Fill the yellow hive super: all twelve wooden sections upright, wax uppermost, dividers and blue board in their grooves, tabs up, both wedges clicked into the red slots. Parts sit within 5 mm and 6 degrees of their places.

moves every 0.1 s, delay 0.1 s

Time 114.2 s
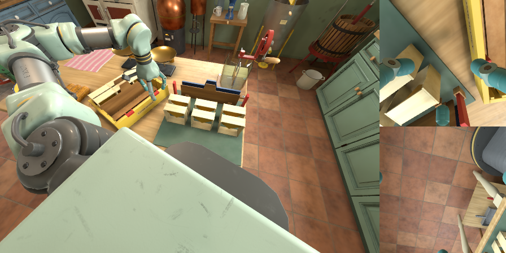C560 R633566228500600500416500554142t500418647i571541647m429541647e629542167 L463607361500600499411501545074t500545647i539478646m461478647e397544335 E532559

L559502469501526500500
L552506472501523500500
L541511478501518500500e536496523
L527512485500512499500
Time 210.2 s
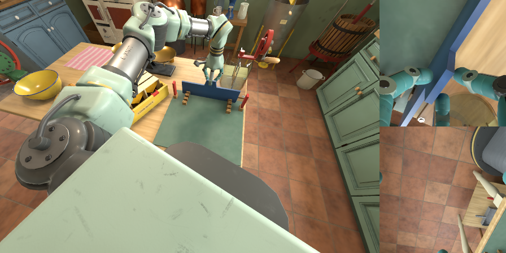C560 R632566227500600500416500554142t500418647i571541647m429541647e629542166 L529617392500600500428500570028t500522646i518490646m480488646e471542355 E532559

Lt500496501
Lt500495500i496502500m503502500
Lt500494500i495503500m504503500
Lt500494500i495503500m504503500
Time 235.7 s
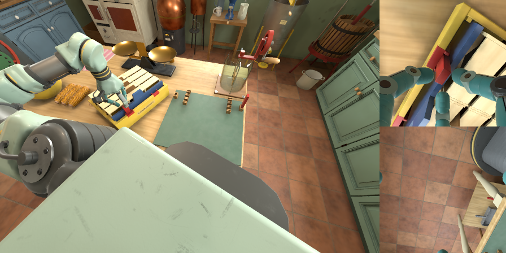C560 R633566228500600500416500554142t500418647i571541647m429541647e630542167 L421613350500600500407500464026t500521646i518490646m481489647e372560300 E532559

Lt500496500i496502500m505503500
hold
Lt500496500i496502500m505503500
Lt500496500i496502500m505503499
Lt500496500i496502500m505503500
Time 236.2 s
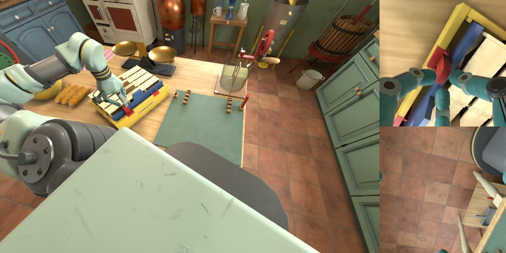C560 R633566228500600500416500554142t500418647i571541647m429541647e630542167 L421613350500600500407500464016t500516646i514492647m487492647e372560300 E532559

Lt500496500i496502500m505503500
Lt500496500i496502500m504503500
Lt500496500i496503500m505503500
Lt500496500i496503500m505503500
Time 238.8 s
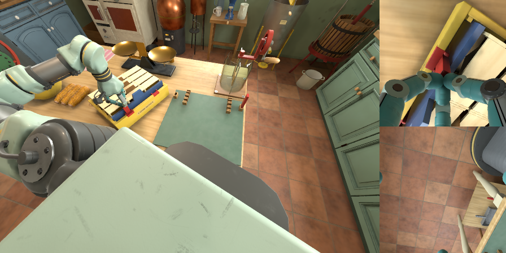C560 R633566228500600500416500554142t500418647i571541647m429541647e630542167 L420613350500600500407500464013t500517645i512493645m489494645e372560299 E532559

L528485501500514500500
L541492503500521500500
L549497505500525500500
L552498506500526500500t500501500
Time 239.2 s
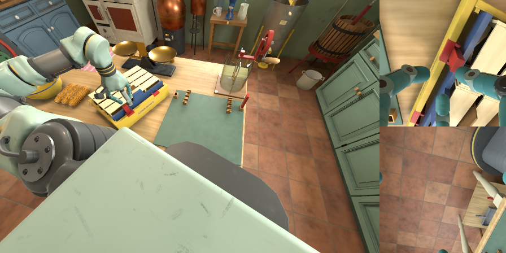C560 R633566228500600500416500554142t500418647i571541647m429541647e630542167 L432610352500600500401500484035t500525647i522487647m478487646e375555308 E532559

L553499506500527500500
L553499505500527499500
L553499504500527499500
L553499504500527499500
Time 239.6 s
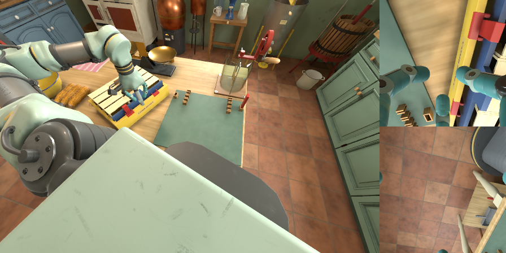C560 R633566228500600500416500554142t500418647i571541647m429541647e630542167 L446610353500600500400500509036t500526647i522487647m478487646e384549321 E532559

L553499504500527499500e541474543
L553499505500527500500e542476542
L553499505500527500500e545476540
L553499505500527500500
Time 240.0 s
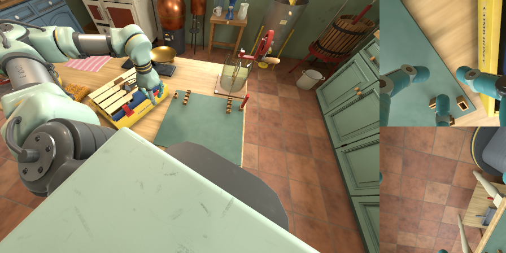C560 R633566228500600500416500554142t500418647i571541647m429541647e629542167 L462610355499600500407499536036t500526647i522487647m478487646e396542334 E532559

L553500505500527499500
L553499505500527499500
L553499505500528499500
L553499505500528499500
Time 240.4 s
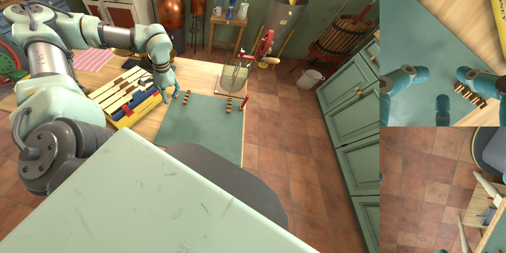C560 R633566228500600500416500554142t500418647i571541647m429541647e629542166 L478610357500600500421500561036t500526647i522487647m478487646e411537344 E532559

L553499505500527499500
L553499505500527499500
L553499505500527500500
L553499505500527500500e555490516
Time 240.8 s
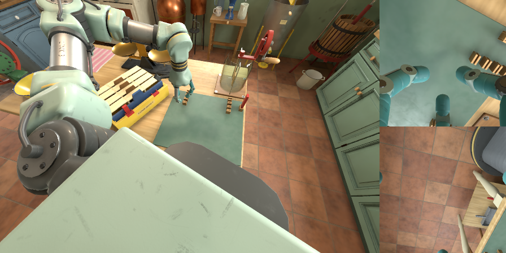C560 R633566228500600500416500554142t500418647i571541647m429541647e629542166 L494610358500600500441500581036t500526647i522487647m478487646e426535351 E532559

L553499505500527500500
L552499505500527499500
L552499505501527499500
L552499505500527499500
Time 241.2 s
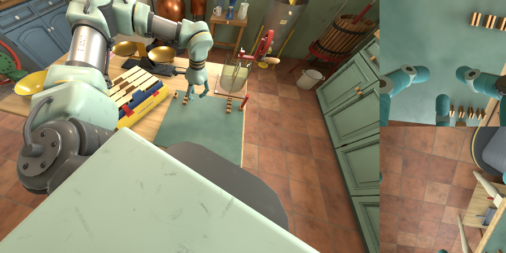C560 R632566227500600500416500554142t500418647i571541647m429541647e629542166 L510610360499600500466500594036t500526647i522487647m478487646e443532355 E532559

L552499505501527499500
L553499506500528499500
L553499506500528499500
L553499505500527500500
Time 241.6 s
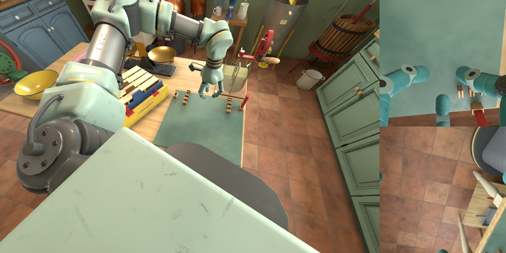C560 R632566227500600500416500554142t500418647i571541647m429541647e629542166 L527610362500600500494500600036t500526647i522487647m478487646e459532356 E532559

L552499505501527500500
L552499505501527499500
L552499506500527499500
L552499505500527499500
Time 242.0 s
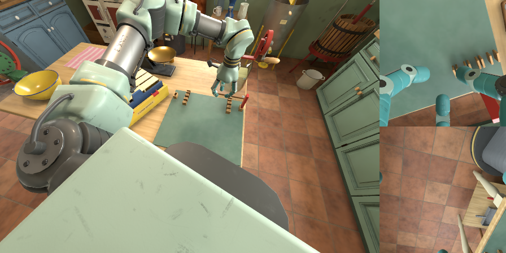C560 R632566227500600500416500554142t500418647i571541647m429541647e629542166 L543611364500600500522500597036t500526647i522487647m478487646e475533354 E532559

L552499505500527499500
L552499505501527499500
L552499505501527499500
L552499505501527500500
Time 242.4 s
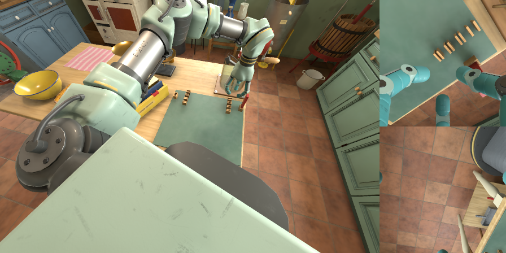C560 R632566227500600500416500554142t500418647i571541647m429541647e629542166 L559611365500600500548500587036t500526647i522487647m478487646e492535349 E532559

L550498505500527500500
L542498504500523500500
L533498503500518499500
L520498501501512499500
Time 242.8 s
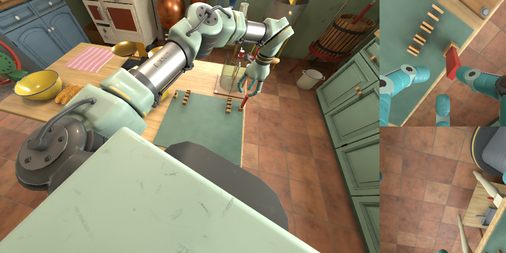C560 R632566227500600500416500554142t500418647i571541647m429541647e628542166 L573611367499600500569501573036t500526647i522487647m478487646e508540340 E532559

L509499500
hold
hold
hold
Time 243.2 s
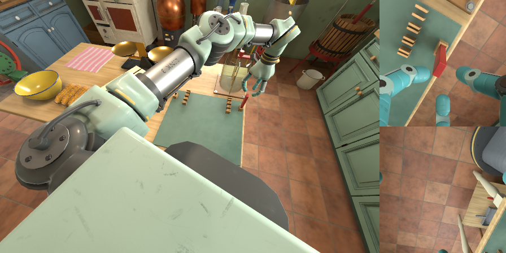C560 R632566228500600500416500554142t500418647i571541647m429541647e628542166 L576611367500600500573500569036t500526647i522487647m478487646e512541337 E532559

hold
hold
hold
L497498499
L496499499
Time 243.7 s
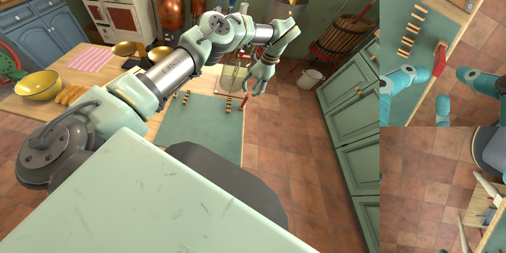C560 R632566228500600500416500554142t500418647i571541647m429541647e628542166 L576611367500600500573500568036t500526647i522487647m478487646e512541337 E532559

hold
hold
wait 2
L497504499500498500500
L497510499499497500500
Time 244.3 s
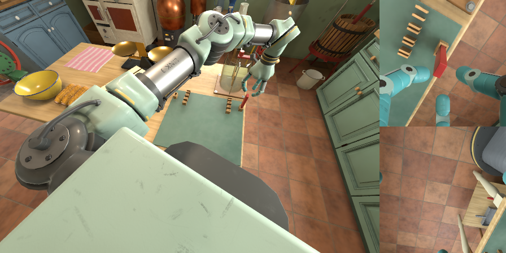C560 R632566228500600500416500554142t500418647i571541647m429541647e628542166 L575611367500600500573500568036t500526647i522487647m478487646e512541338 E532559

L497516499
L498519498500498499500
L498519498
L498517498
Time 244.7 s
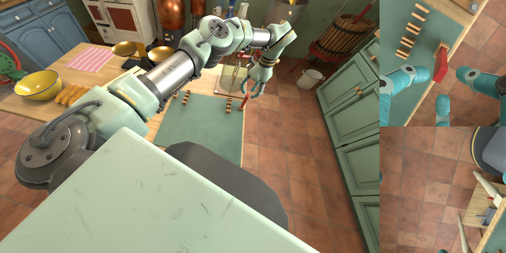C560 R632566228500600500416500554142t500418647i571541647m429541647e628542166 L575616367500600500571500570036t500526647i522487647m478487646e512545338 E532559

L498512499500499500500
hold
hold
hold
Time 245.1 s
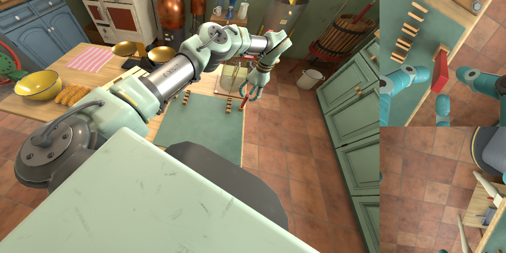C560 R632566227500600500416500554142t500418647i571541647m429541647e628542166 L575620367500600500570500571036t500526647i522487647m478487646e512547337 E532559

hold
Lt500496500i496503500m503502500
Lt500488500i489507500m510506500
Lt500488500
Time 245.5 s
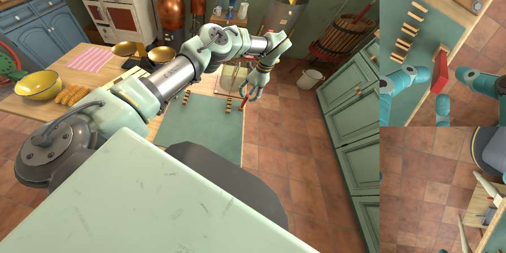C560 R632566227500600500416500554142t500418647i571541647m429541647e628542166 L575620367500600500570500571028t500522647i519489647m481489647e512547337 E532559

Lt500498499i496502498m503502499
Lt500498499i496502498m503501499
hold
L496498499m503501499
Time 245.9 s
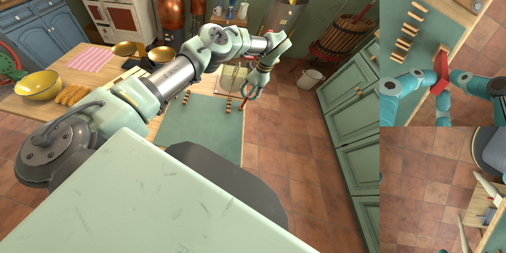C560 R632566227500600500416500554142t500418647i571541647m429541647e628542166 L575620367500600500570500571017t500516646i514492646m485492646e512547337 E532559

L490496499500496500500
L482494501500491500500
L471492502500484500500
L463490504500478499500
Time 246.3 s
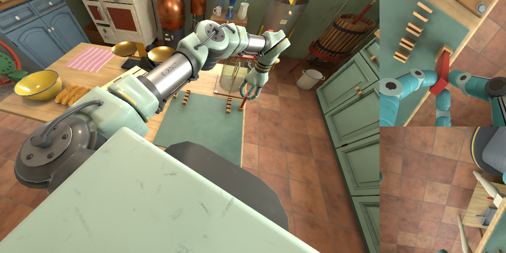C560 R632566228500600500416500554142t500418647i571541647m429541647e628542166 L572619368500600500565500576016t500516646i514492647m486492646e508545341 E532559

L457489504500475500500
L454488504500473500500i497502498
L454488504500473500500
L454488505500473500500i497501499
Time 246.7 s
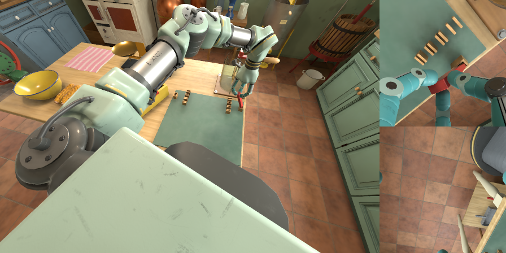C560 R632566227500600500416500554142t500418647i571541647m429541647e629542166 L560616369500600500543500590015t500515646i513493646m486492646e494539348 E532559

L454489505499473500500
L454488505499473500500
L454488505499473500500
L454488504500473500500
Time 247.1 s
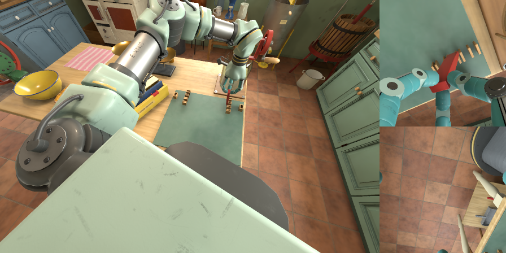C560 R632566227500600500416500554142t500418647i571541647m429541647e629542166 L546613371501600500516500599014t500515646i512494646m486492646e480536353 E532559

L454488505500473500500
L454489504500472501500
L460490504499476501500t500499500
hold
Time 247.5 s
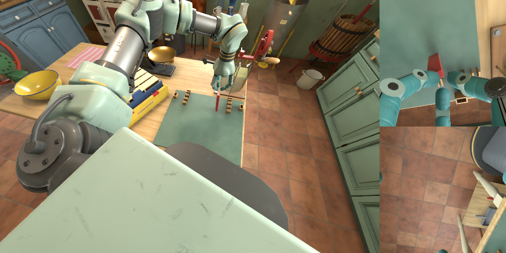C560 R632566227500600500416500554142t500418647i571541647m429541647e629542166 L533610373500600500488500599012t500515646i511494646m488493645e467533355 E532559

L486496501499492500500t500498501i500500501m501501501
L494498500t500499500i499501500m501500500
L497499500500499500500i501499501m499499501
L498499499t500499500i499501500m501500500
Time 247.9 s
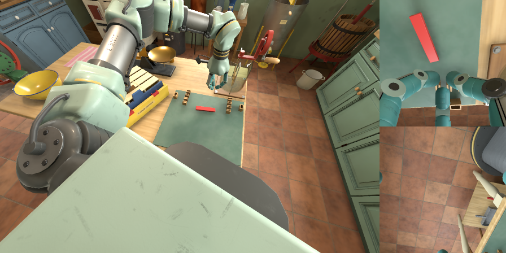C560 R632566227500600500416500554142t500418647i571541647m429541647e629542166 L530609373500600499481501598010t500513646i511494646m488493646e463532355 E532559

Lt500498499i498501499m501501499
Lt500501500i499500500m499500500
Lt500501501i501499501m500501501
Lt500501501i501499501m500500501 B500500505
B500500517
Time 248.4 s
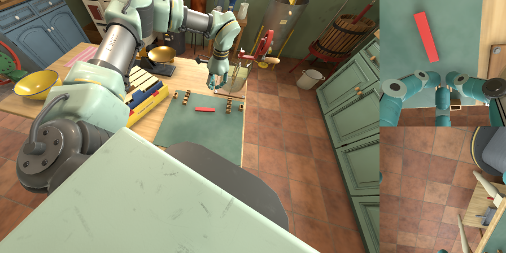C560 R632566227500600500416500554142t500418647i571541647m429541647e629542166 L530609373500600500481500598011t500513647i511494647m488493647e463532355 E532559

B500500534
B500500550
B500500563
B500500571
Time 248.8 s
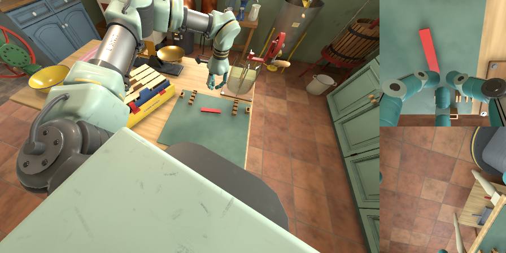C560 R632566228500600500416500554142t500418647i571541647m429541647e630542170 L530609373500600500481500598010t500513647i511494647m488493646e460532355 E532559

B500500576
B500500576
B500500572
B500500563
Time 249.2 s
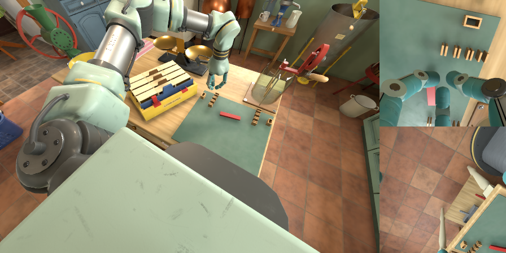C560 R632566227500600500416500554142t500418647i571541647m429541647e630542169 L530609373500600499481501598010t500513647i511494647m488493646e460532354 E532559

B500500552
B500500538
B500500521
hold
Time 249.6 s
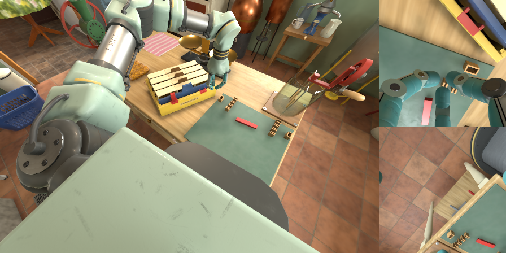C560 R632566227500600500416500554142t500418647i571541647m429541647e629542166 L530609373500600499481501598010t500513647i511494647m488493646e463532355 E532559

hold
R498499500500499500500t500501500i499500500m501500500 L498497500500499500500t500501500i501499500 B500500500
R493502510500496500500t500509500i492496500m508496500 L493489504500495500500t500508500i508496500m493496500
R486507523500491500500t500512500i490494500m510494500 L486478509500490500500
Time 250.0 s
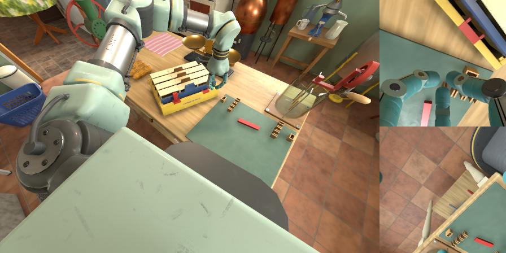C560 R632566228500600500416500554142t500419647i570541647m430541647e629542167 L530609373500600499480500598011t500514647i511493647m488493646e463532355 E532559

R478513539500484500500t500511500i491494500m509494500 L478465515500484500500
R471519552500479500500t500508499i491495499m509495499 L472457519500479500500
R466523561500476500500t500506500i491495500m509495500 L468456522500475500500i501499500
R463525565501474500500t500505500i491495500m509495500 L466461523500473500500
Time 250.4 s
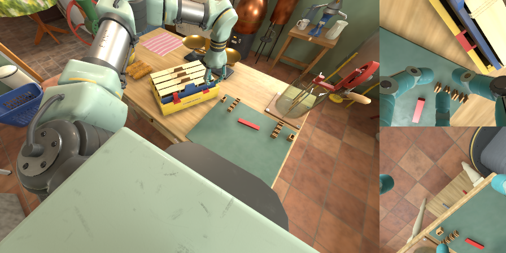C560 R626572241500600499407501537113t500434647i555532647m445532647e633538177 L523598378500600500462500592026t500521647i519490647m482489646e457526354 E532559

R462525566501473500500t500506500i490494500m510494500 L465468524500473500500
R462525566501473500500t500507500i490494500m510494500 L465475524500473500500
R462525566501473500500t500508500i490494500m510494500 L465482524500473500500
R463525566501473501500t500508500i490494500m510494500 L465487524500472500500
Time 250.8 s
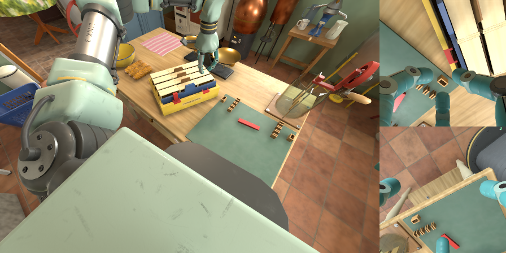C560 R616578258501600499401501513093t500441647i545526647m455526647e637536197 L514590384500600500440501580027t500521647i519489647m481489646e450523353 E532559

R463525566501473501500t500508500i490494500m510494500e500501578 L464491524500472500500
R464526566501473500500t500508500i490494500m510494500 L465493524500472500500
R464526566501473500500t500508500i495497500m505497500 L465494524500473501500
R464526566501473500500t500512500i496498500m504498500 L465495523500473501500
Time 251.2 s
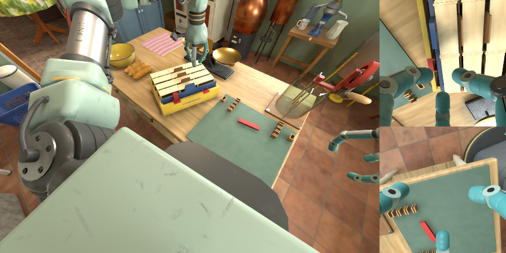C560 R606586279500600500401500485068t500451647i534519647m466519647e637537220 L504587392501600500420501560027t500521647i519489647m481489646e444523352 E532559

R464525566501474500500t500512500 L465495523500473501500
R464525565501474500500t500507499i489493497m511493497 L465495523501472500500
R464525565501474500500t500502500i499500500m501500500 L466495523501472500500
R464525565501473500500t500501500 L467495522501473500500
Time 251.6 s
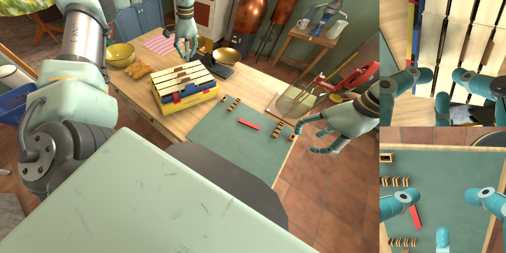C560 R595594299500600500409500459051t500463646i527516646m473516646e631539242 L494586399500600500406500535027t500521647i519489647m481489646e440523352 E532559

R464526565500473500500 L472495519500477500500
R464526565501473499500 L478496514500482500500
R465527564501474500500i501500500m499500500 L486497508
R466530562501474500500
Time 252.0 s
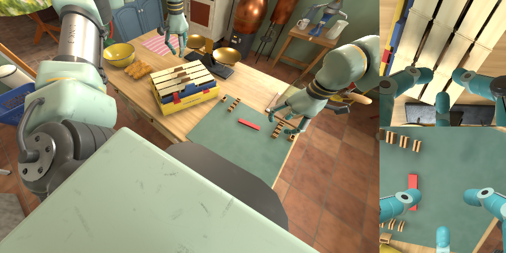C560 R585602319501600499424500435055t500464647i531518647m469518647e621542261 L486585405501600500401501511027t500521647i519489647m481489646e439524351 E532559

R469538558501476500500 L497498500
R473547551501479500500
R479557540501483500500
R485563528501488500500
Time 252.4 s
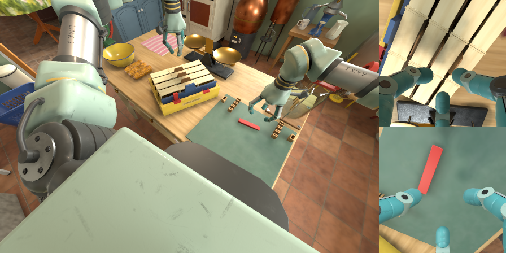C560 R575616338500600499444500417056t500464647i531518647m469518647e607549276 L484585406501600500400501508027t500521647i519489647m481489646e438524351 E532559

R491559516
R496548507
R499531501
hold
